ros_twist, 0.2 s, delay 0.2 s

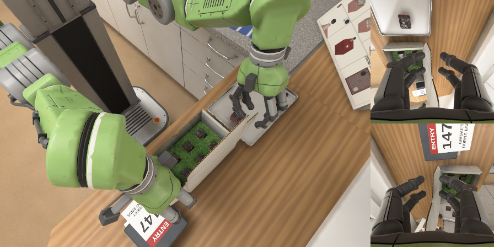R 707 -121 198, 24 14 -96, -97 3 -24, 29, tips 18 -23 146, 18 22 147, -18 22 147, -18 -22 147. L 705 138 200, 25 -13 -96, 97 4 24, 29, tips 18 23 147, 18 -22 146, -18 -23 147, -18 22 147. Base. Camera 771 -126 652, -33 26 -91, 69 72 -4

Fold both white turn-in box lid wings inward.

right_twist: {linear: {x: -0.003, y: 0.003, z: -0.012}, angular: {x: 0.00, y: 0.00, z: 0.00}}
right_gripper: {position: 0.030}
right_thumb: {thumb_x: 0.000, thumb_y: 0.000, thumb_z: 0.000}
right_index: {index_x: 0.000, index_y: 0.000, index_z: 0.000}
right_middle: {middle_x: 0.000, middle_y: 0.000, middle_z: 0.000}
right_ring: {ring_x: 0.000, ring_y: 0.000, ring_z: 0.000}
left_twist: {linear: {x: -0.005, y: -0.001, z: -0.016}, angular: {x: 0.00, y: 0.00, z: 0.00}}
left_gripper: {position: 0.028}
left_thumb: {thumb_x: 0.000, thumb_y: 0.000, thumb_z: 0.000}
left_index: {index_x: 0.000, index_y: 0.000, index_z: 0.000}
left_middle: {middle_x: 0.000, middle_y: 0.000, middle_z: 0.000}
left_ring: {ring_x: 0.000, ring_y: 0.000, ring_z: 0.000}
cmd_vel: {linear: {x: 0.000, y: 0.000}, angular: {z: 0.00}}
